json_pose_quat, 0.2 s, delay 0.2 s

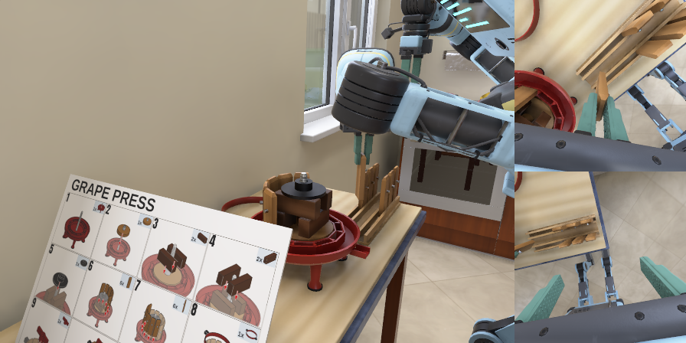R 412 -130 1175, 0 0 -100, 0 -100 0, 110. L 444 130 1003, -1 0 -100, -83 -56 1, 11. Base. Camera 149 1008 1264, 55 -78 -31, -82 -57 -1
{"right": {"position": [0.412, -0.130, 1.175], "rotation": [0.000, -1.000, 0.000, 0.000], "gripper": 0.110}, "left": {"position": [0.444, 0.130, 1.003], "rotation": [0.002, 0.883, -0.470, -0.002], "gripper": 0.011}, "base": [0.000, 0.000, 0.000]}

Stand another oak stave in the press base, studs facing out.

{"left": {"position": [0.480, 0.221, 1.007], "rotation": [-0.003, 0.990, -0.140, -0.002], "gripper": 0.000}}
